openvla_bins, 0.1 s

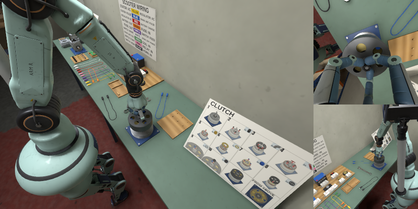R -92 55 765, 2 69 73, 98 13 -15, 15, tips 0 -12 133, 12 -1 132, -11 18 132. Base. Camera 736, -2 -68 -73

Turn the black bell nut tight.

128 128 128 128 131 131 1 128 128 128 128 128 128 128 128 128 128 128 128
